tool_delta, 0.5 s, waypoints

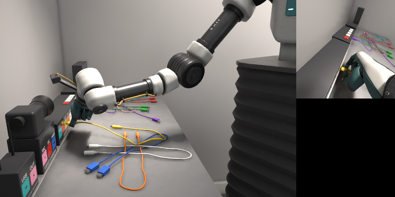R -269 317 792, -37 93 -4, -11 0 99, 0, tips 17 36 105, 19 56 108, 7 45 63, -10 44 56, -22 42 51. Base. Camera 1132, 0 26 96, 100 0 0

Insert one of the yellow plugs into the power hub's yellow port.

R512498500501500500500t506530477i508471473m500500500r500500500l500500500 B500500500
